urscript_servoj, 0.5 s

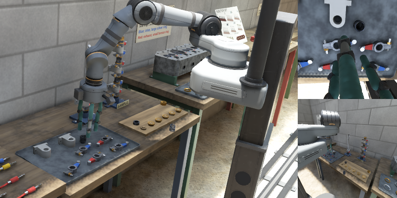R joints 33 -80 73 75 -14 36 10, 507 234 94, 5 -1 -100, 53 -84 4, 56. Torso joints 838. Base. Camera -172 1478 812, 31 -87 -37, -92 -38 12
servoj([0.5741, -1.3975, 1.2727, 1.3029, -0.2504, 0.6238, 0.1767])
rq_move(144)
set_torso([0.838])
set_base([0.000, 0.000, 0.0000])

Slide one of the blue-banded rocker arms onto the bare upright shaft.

servoj([0.4966, -1.3267, 1.3629, 1.2150, -0.1732, 0.6417, 0.2156])
